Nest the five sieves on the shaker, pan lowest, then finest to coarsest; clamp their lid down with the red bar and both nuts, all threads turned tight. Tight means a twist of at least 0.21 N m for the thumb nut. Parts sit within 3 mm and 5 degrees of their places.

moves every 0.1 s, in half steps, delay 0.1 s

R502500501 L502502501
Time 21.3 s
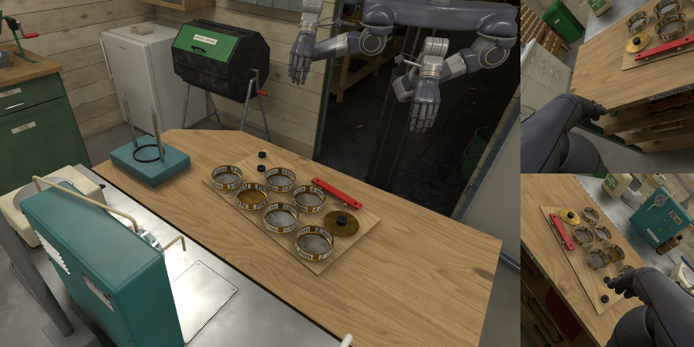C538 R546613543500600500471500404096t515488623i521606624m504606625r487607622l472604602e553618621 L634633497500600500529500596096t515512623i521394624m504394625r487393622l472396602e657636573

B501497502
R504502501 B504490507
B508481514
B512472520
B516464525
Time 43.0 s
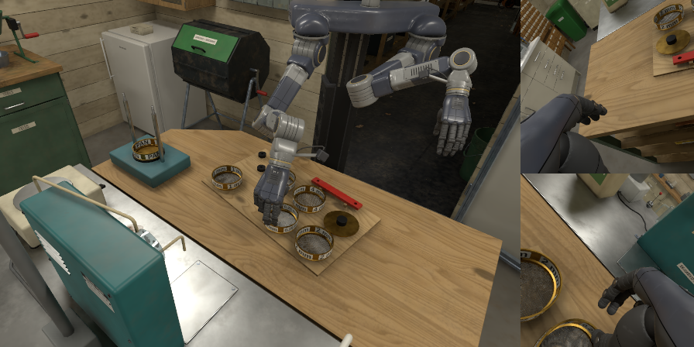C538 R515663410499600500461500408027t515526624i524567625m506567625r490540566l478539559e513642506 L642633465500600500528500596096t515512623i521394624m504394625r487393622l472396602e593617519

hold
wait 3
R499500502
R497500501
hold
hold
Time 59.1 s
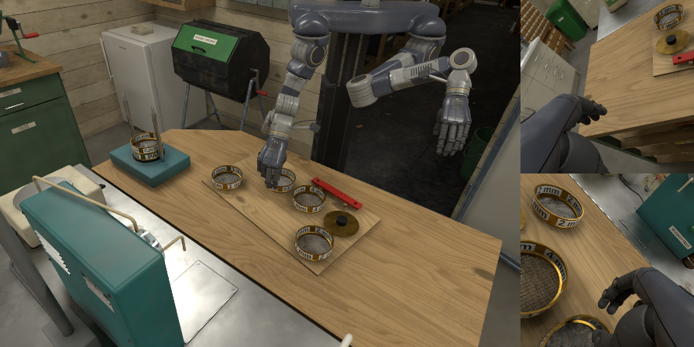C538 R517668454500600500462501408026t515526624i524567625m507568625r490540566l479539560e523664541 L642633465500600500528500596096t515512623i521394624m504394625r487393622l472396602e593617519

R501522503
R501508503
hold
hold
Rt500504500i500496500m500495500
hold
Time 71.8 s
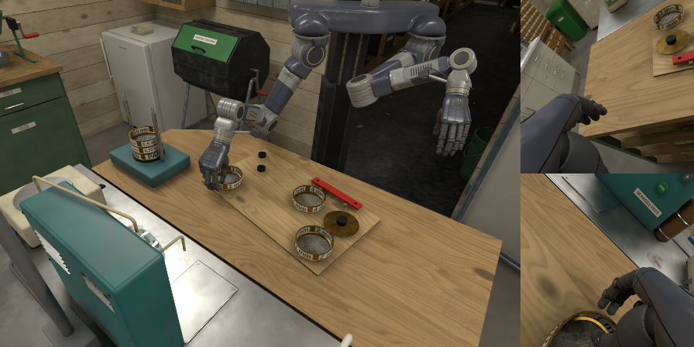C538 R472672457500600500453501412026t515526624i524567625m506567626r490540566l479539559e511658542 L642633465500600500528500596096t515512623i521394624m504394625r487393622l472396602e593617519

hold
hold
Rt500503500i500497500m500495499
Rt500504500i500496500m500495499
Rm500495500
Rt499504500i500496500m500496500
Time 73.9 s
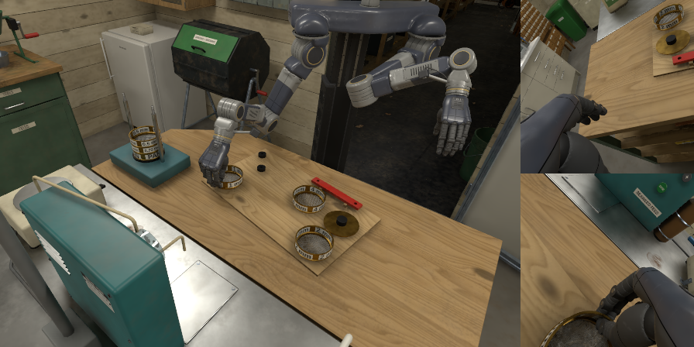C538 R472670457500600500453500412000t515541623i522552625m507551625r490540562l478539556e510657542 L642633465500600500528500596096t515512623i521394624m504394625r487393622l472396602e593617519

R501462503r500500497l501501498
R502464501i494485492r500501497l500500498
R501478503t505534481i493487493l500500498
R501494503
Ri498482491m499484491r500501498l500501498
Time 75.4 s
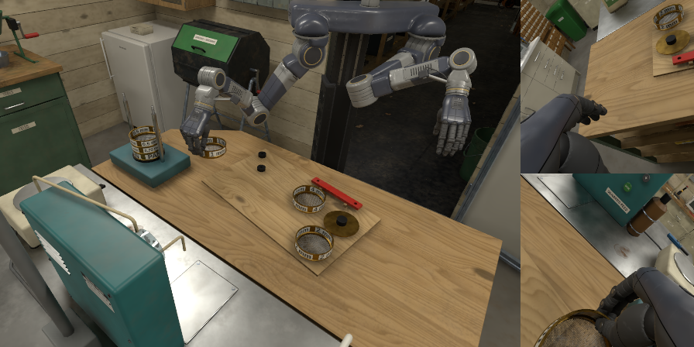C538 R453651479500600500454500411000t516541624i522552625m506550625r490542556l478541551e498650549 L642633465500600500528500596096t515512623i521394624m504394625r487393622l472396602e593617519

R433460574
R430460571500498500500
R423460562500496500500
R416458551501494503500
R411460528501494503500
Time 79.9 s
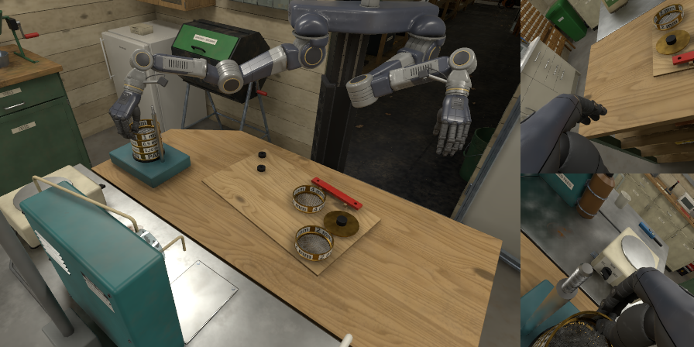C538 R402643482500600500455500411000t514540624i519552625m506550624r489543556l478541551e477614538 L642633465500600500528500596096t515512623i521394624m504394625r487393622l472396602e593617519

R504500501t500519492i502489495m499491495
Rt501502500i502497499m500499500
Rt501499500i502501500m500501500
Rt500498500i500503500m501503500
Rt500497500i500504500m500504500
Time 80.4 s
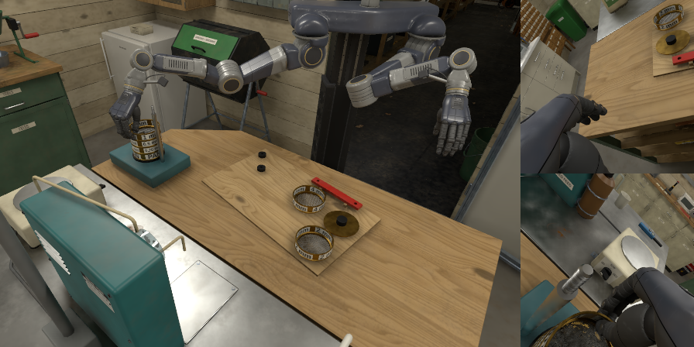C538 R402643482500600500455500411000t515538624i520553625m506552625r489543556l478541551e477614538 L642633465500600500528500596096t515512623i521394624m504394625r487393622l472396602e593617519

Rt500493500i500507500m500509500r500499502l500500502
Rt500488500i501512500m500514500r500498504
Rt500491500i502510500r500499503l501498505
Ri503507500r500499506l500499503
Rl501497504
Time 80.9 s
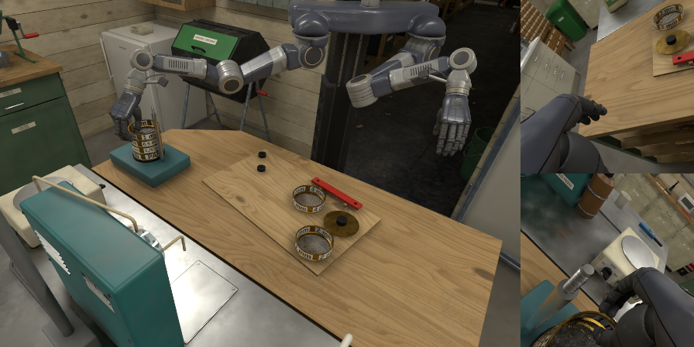C538 R402643482500600500455500411024t514527624i522566625m506567625r490541560l478540555e477614538 L642633465500600500528500596096t515512623i521394624m504394625r487393622l472396602e593617519

R501492503r500500504l501499503
R501474503r500500502l501499503
R502458501r500500502
R505454498
R511454483500498500500l500500501
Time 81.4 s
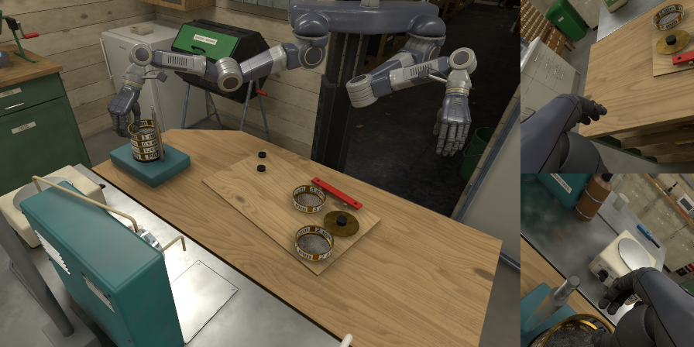C538 R402635482500600500455500411025t515527624i523567625m506567625r490541565l479539559e476610538 L642633465500600500528500596096t515512623i521394624m504394625r487393622l472396602e593617519

R517460457500494500500r500500501
R530470434500492500500
R545484421500490500500
R561498420500492500500
R574510429499494502500e515548482
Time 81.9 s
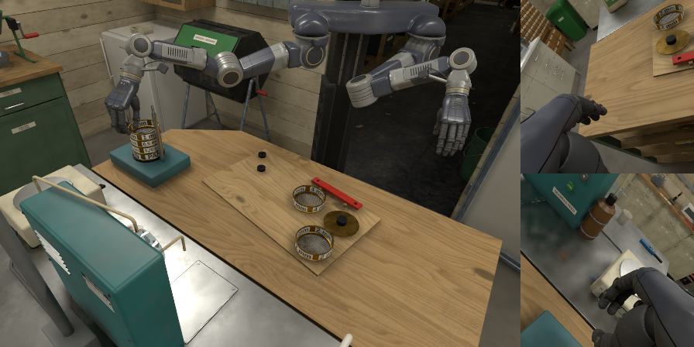C538 R410629466500600500461500408025t515527624i523567625m506567625r490541566l478539560e478606528 L642633465500600500528500596096t515512623i521394624m504394625r487393622l472396602e593617519

R584516439e515558493
R590516445498498499500
R591518448
R591518448501498498500
R591518448
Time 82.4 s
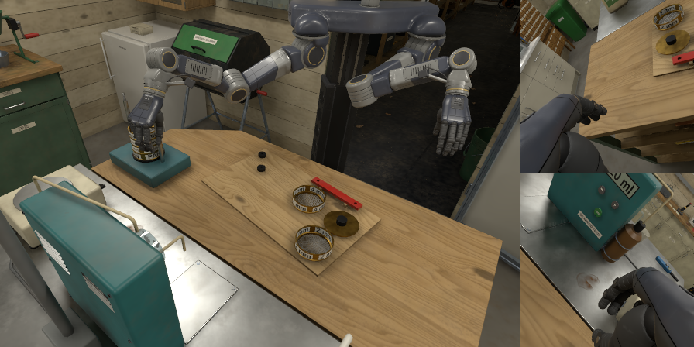C538 R433633449499600500463499407025t515527624i523567625m506567625r490541566l478539560e484621525 L642633465500600500528500596096t515512623i521394624m504394625r487393622l472396602e593617519

R589518447500498500500
R590518450
R590518450498498499500
R590518450e523518478
R591518448500498500500
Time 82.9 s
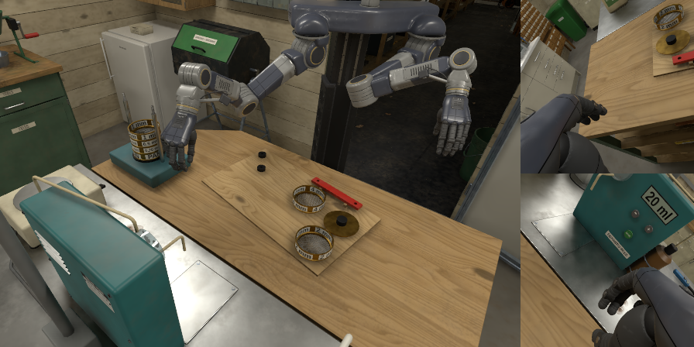C538 R461639433500600500465500406025t515527624i523567625m506567625r490541566l478539560e491629519 L642633465500600500528500596096t515512623i521394624m504394625r487393622l472396602e593617519

R591516448500498500500
R591518448
R590518450500498500500
R590518450
R588518449500498500500
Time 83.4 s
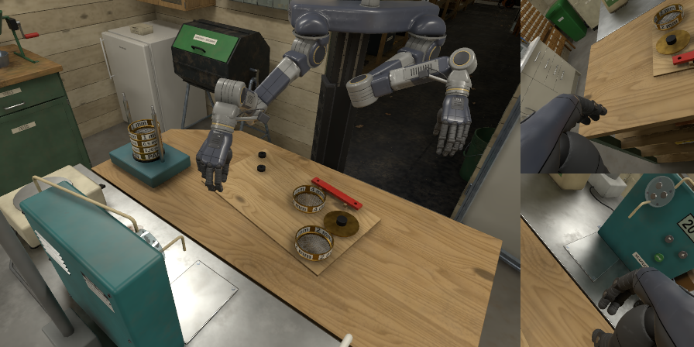C538 R483643419500600500466500406025t515527624i523567625m506567625r490541566l478539560e500632509 L642633465500600500528500596096t515512623i521394624m504394625r487393622l472396602e593617519

R589520447
R591518448498498499500e532494465
R591518448e532490463
R588518449500498500500
R590518450
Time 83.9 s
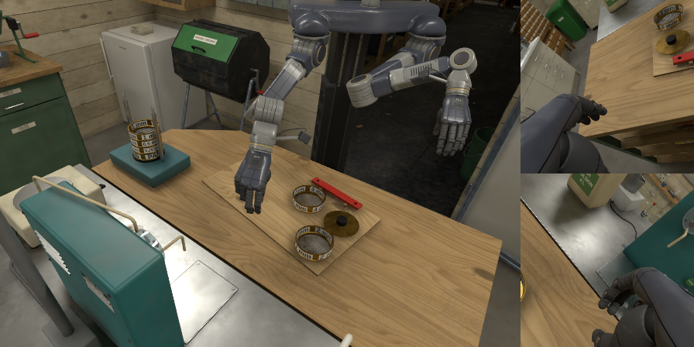C538 R508648404500600500468500405025t515527624i523567625m506567625r490541566l478539560e510630498 L642633465500600500528500596096t515512623i521394624m504394625r487393622l472396602e593617519

R590520450
R588522449498498499500
R583528451
R574538459
R556542469
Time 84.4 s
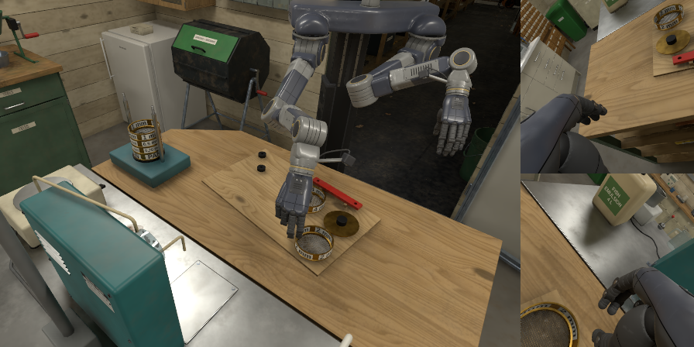C538 R532655390500600500469500405025t515527624i523567625m506567625r490541566l478539560e524625488 L642633465500600500528500596096t515512623i521394624m504394625r487393622l472396602e593617519

R531542484
R512534496
hold
hold
hold
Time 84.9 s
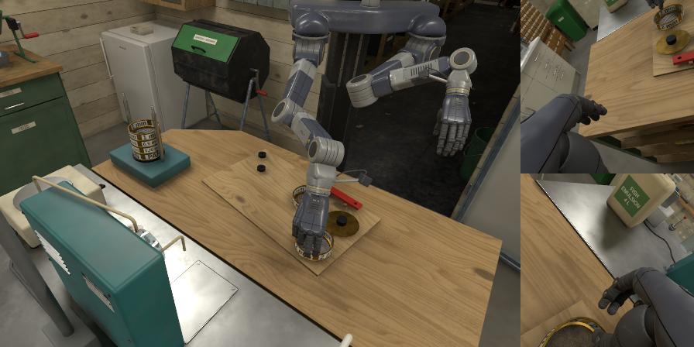C538 R538663386500600500469500405025t515527624i523567625m506567625r490541566l478539560e528626487 L642633465500600500528500596096t515512623i521394624m504394625r487393622l472396602e593617519

hold
R501500503500498500500
R499504502
R497518501
R497534501
R499540502
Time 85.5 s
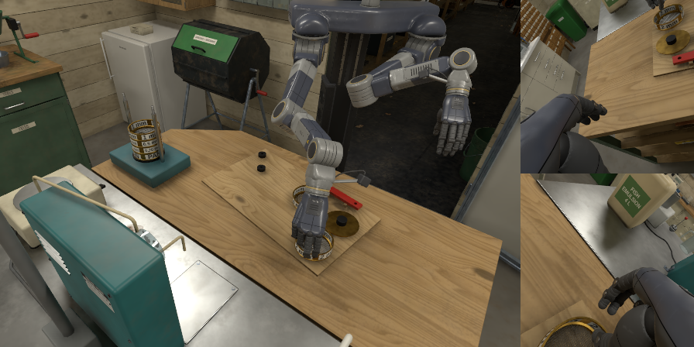C538 R537666386500600500470500405025t515527624i523567625m506567625r490541566l478539560e528627488 L642633465500600500528500596096t515512623i521394624m504394625r487393622l472396602e593617519

R499538502
R501524503
R501508503
hold
hold
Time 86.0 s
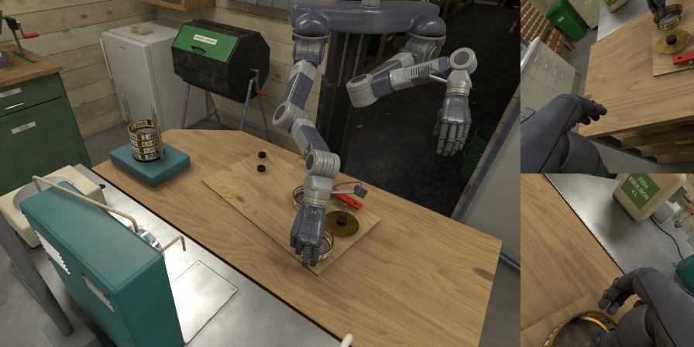C538 R537672386500600500470500405025t515527624i523567625m506567625r490541566l478539560e529629488 L642633465500600500528500596096t515512623i521394624m504394625r487393622l472396602e593617519

hold
hold
R499500502
hold
R499500502
hold
hold
Rt500505500i500497500m500496500
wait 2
Rt500504500i500497500m500496500
Rt500504500i500497500m500496500
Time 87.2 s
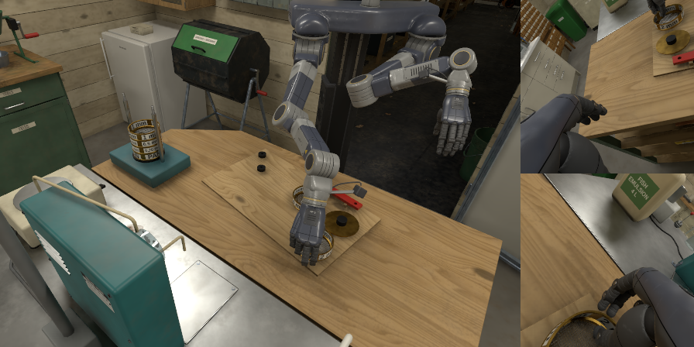C538 R537672386500600500470500405017t515532624i523564625m506563625r490541566l478539560e529629488 L642633465500600500528500596096t515512623i521394624m504394625r487393622l472396602e593617519

hold
Rt500504500i500497500m500496500
Rt500504500i500497500m500496500
Rt500504500i500497500m500496500
Rt500504500i500497500m500496500
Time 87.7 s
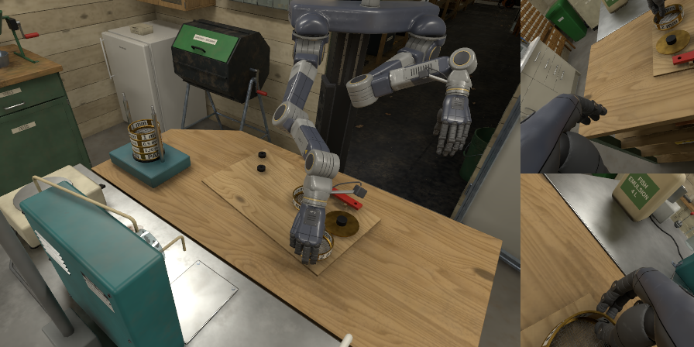C538 R537672386500600500470500405005t515538624i523559625m506557625r490541566l478539560e529629488 L642633465500600500528500596096t515512623i521394624m504394625r487393622l472396602e593617519

Rt500504500i500497500m500496500
Rt500504500i500496500m500496500
Rt500499500i500496500m500501500
Ri500496501
Rt500502499i500499500m500499499
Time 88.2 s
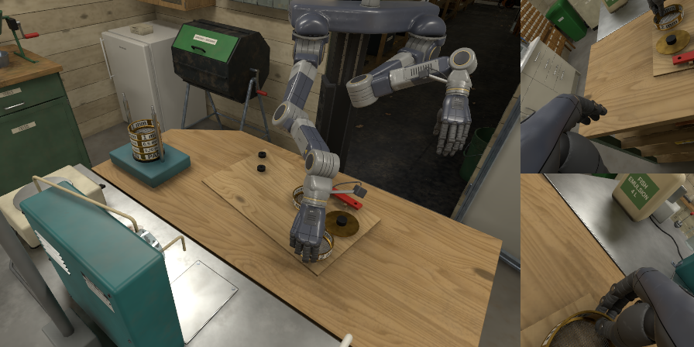C538 R537672386500600500470500405002t515538625i524555626m506555625r490541566l478539560e529629488 L642633465500600500528500596096t515512623i521394624m504394625r487393622l472396602e593617519

Rt501515495i499496498m500493497r500500499l501501499
Rt503525490i498492495m499489495r500500497l501500497
Rt502521492i498492496
Rt503522491i498490496m499489495r500500497l501500497
Rt503525489i498487495m500487494r500500497l501501497
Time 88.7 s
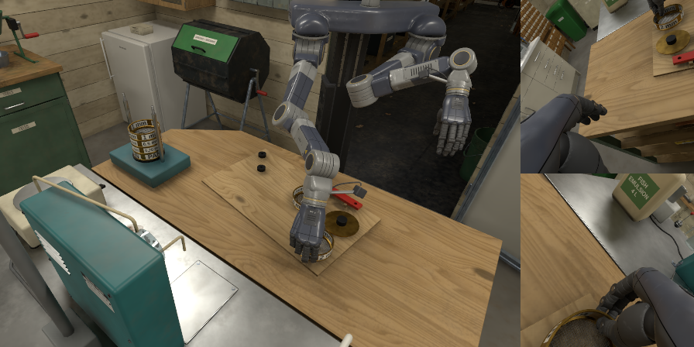C538 R537672386500600500470500405000t515542624i523555625m505554625r490541563l479539557e529629488 L642633465500600500528500596096t515512623i521394624m504394625r487393622l472396602e593617519

R501496503t504526488m500487493
R501490503i497487494r500500497l500500498
R499482502t503527487m499486492r500501497l500500498
R499470502t503528486i496487494l500500498e491484495
R501462503r500501497l500501498
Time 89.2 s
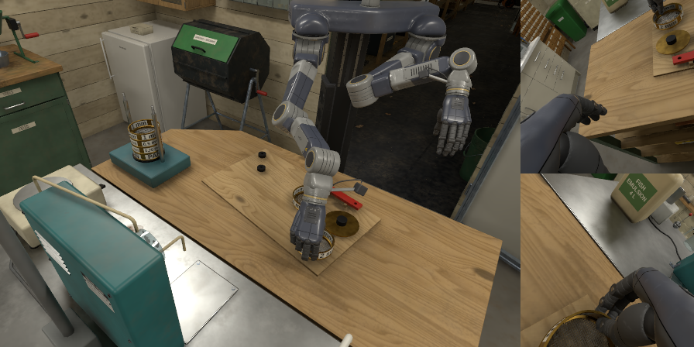C538 R537667386500600500470500405000t515542624i524554625m506553625r490541559l479540553e528627488 L642633465500600500528500596096t515512623i521394624m504394625r487393622l472396602e593617519

R501460503t504532483i497485493m499485491
R501470503t505535480i496483492m498483490r500501498l500501499
Ri496484492l500501499
R501496503r500501499
hold
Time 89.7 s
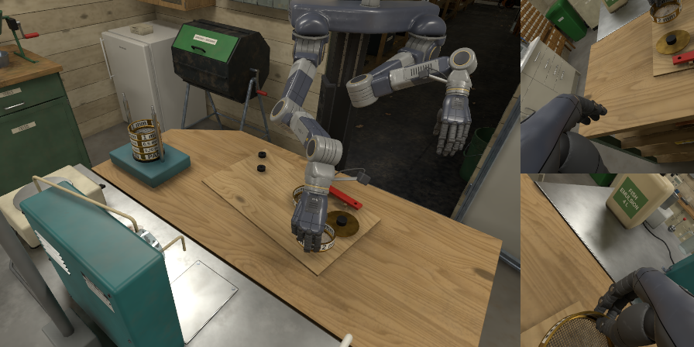C538 R537662386500600500470500405000t515542624i526552624m506553625r490542556l478541551e527625487 L642633465500600500528500596096t515512623i521394624m504394625r487393622l472396602e593617519

hold
R487492519502502501500
R469484538
R451478555500502500500
R438472567500504500500
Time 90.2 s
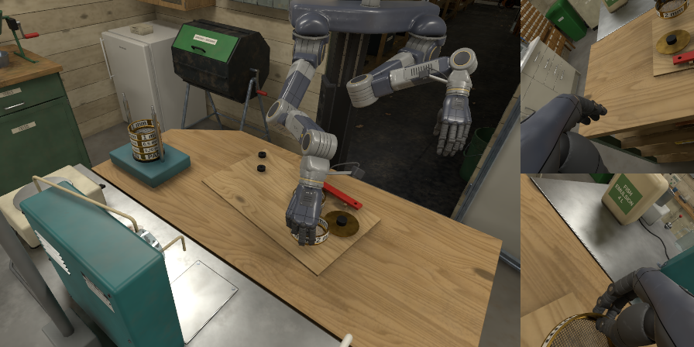C538 R531659393499600500469500405000t515542624i527552624m506553625r490542556l478541551e521630492 L642633465500600500528500596096t515512623i521394624m504394625r487393622l472396602e593617519

R433468574
R432470576500504500500e448526549
R432470576
R432470576503502499500
R432468576503504499500
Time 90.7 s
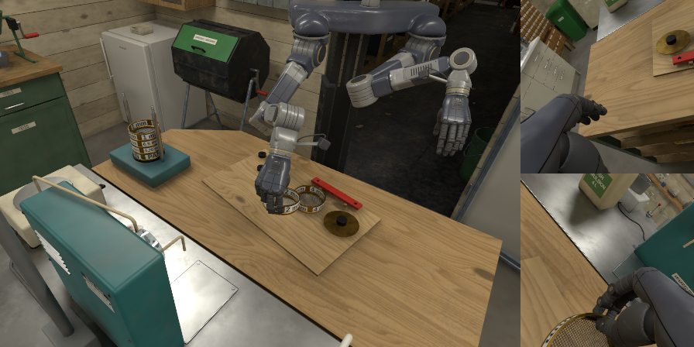C538 R510650415500600499465499406000t515542624i527552624m506553625r490542556l478541551e508637506 L642633465500600500528500596096t515512623i521394624m504394625r487393622l472396602e593617519

R432468576502504501500
R432470576502504501500
R432470578
R432470576502502501500t506536480m498482489e467502544
R432468576502504501500e467496544
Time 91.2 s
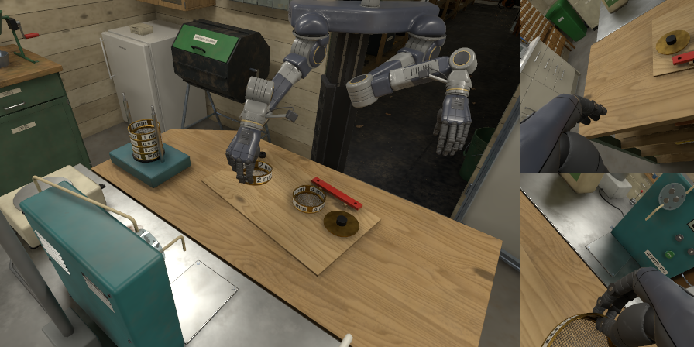C538 R490641436499600500462499407000t516542624i527552624m506553625r490542556l478541551e500640518 L642633465500600500528500596096t515512623i521394624m504394625r487393622l472396602e593617519

R432468576e472496541
R433470574500504500500e476496538
R433470574e476494538
R434468576503504499500e475490535
R434468576503504499500e475488535
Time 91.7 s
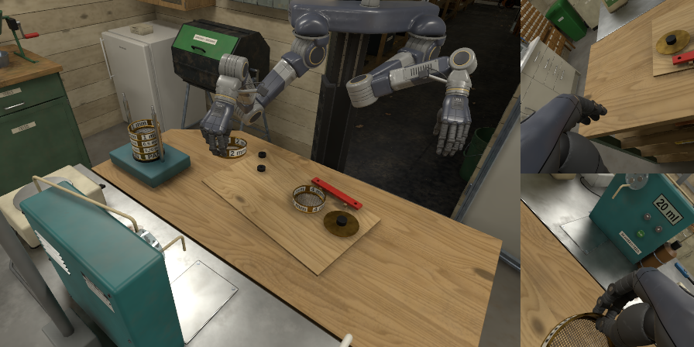C538 R473633454500600500459500409000t516542624i527552624m506553625r490542556l478541551e493639529 L642633465500600500528500596096t515512623i521394624m504394625r487393622l472396602e593617519

R432470576500504500500e476486536
R432470576500504500500e476484536
R432470576502504501500e476480536
R433468574
R433470574500504500500
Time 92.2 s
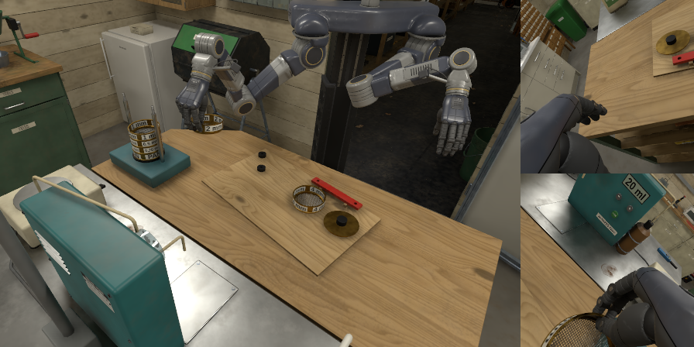C538 R454625474499600500456500410000t516542624i527552624m506553625r490542556l478541551e486634539 L642633465500600500528500596096t515512623i521394624m504394625r487393622l472396602e593617519

R431472573
R429472572500502500500
R423478566502502501500
R418486558
R410494542
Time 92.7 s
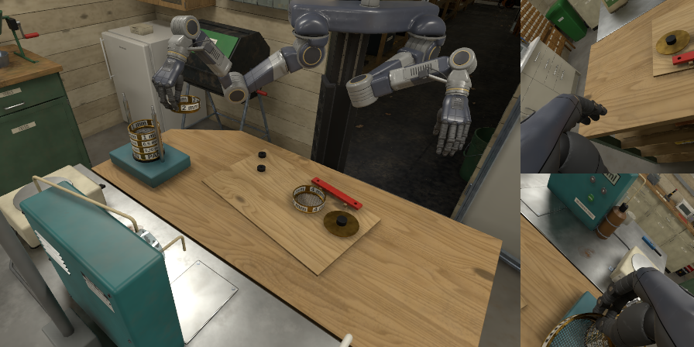C538 R432619493500600501454500411000t516542624i527552624m506553625r490542556l478541551e480626547 L642633465500600500528500596096t515512623i521394624m504394625r487393622l472396602e593617519

R404502525499498502500t506537479i493485492m498482488
R404510495e480444491
R411516470e481436476
R428522451
R447526445
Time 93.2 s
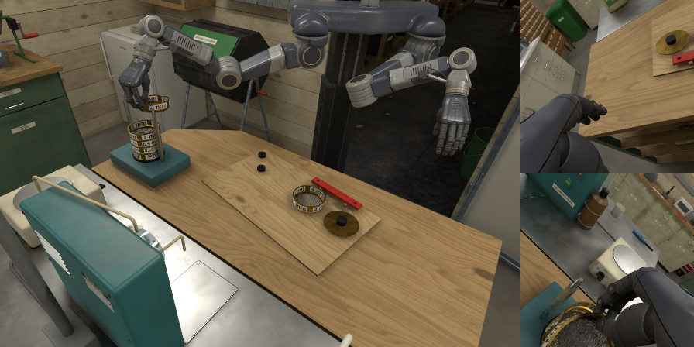C538 R406623488500600500455500411000t516542624i527552624m506553624r490542556l478541551e475610543 L641633465500600500528500596096t515512623i521394624m504394625r487393622l472396602e593617519

R471528458
R487526476
R495516490
hold
hold
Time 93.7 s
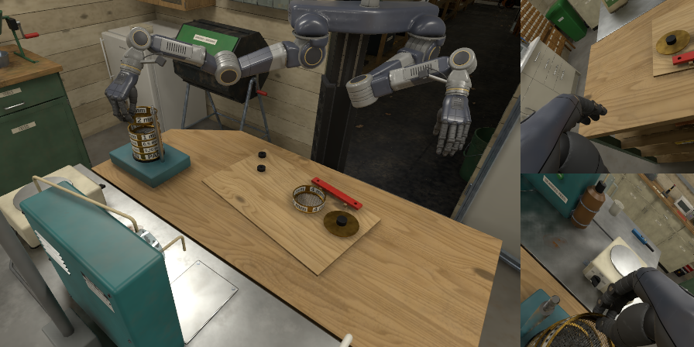C538 R402627483499600500455500411000t516542624i527552624m506553624r490542556l478541551e475606538 L642633465500600500528500596096t515512623i521394624m504394625r487393622l472396602e593617519

hold
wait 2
R504498501
R506498502t507537478i493484492
hold
hold
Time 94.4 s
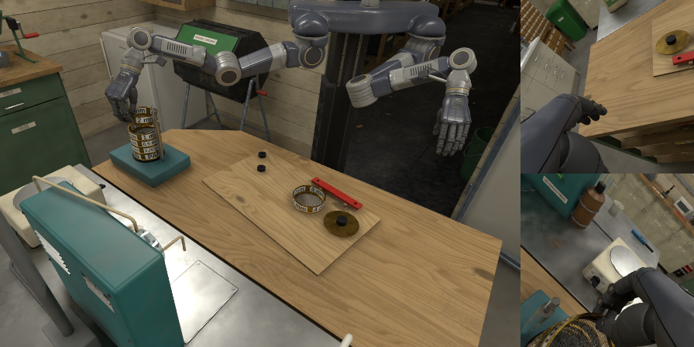C538 R403627483499600500455500411000t516542624i524553624m506553624r490542556l478541551e476607538 L642633465500600500528500596096t515512623i521394624m504394625r487393622l472396602e593617519

Ri497484493m498482489
hold
R501500503
R497500503
R495502502t505535479m498483489
